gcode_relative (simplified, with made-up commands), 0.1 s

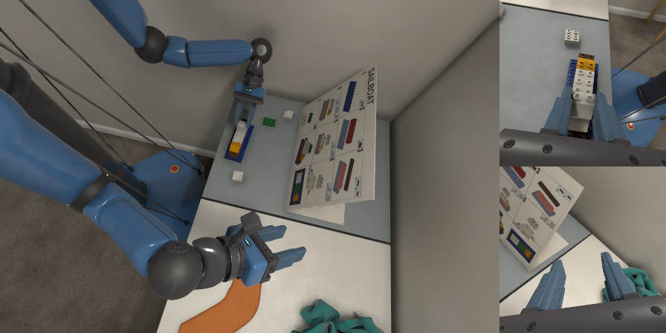R 491 -373 1027, 86 13 -50, 39 -78 48, 50. L 445 43 839, -29 -66 -69, -92 40 0, 31. Base. Camera 387 -413 1512, 9 40 -91, 99 -11 5

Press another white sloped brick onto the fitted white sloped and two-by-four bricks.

T2 G91 G1 X0.0 Y0.0 Z-1.9 A0.0 B0.0 C0.0 S0.5
